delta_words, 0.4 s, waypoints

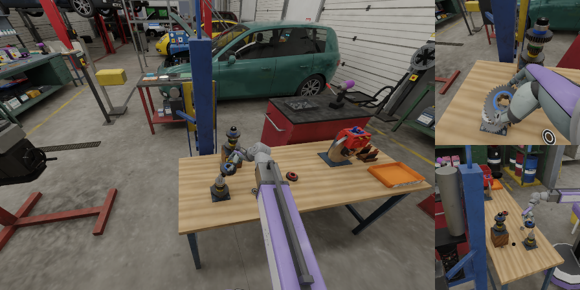R 60 641 619, -58 80 -14, -2 16 99, 35, tips 14 7 123, 14 83 123, 7 33 70, -8 29 65, -17 31 57. Camera 861, 0 63 78, 100 0 0

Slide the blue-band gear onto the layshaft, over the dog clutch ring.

R left 44 down 5 near 15 tipnear 2 ccw 4 tipright 1 close 15t504532494i504467495m500500500r500500499l501499501
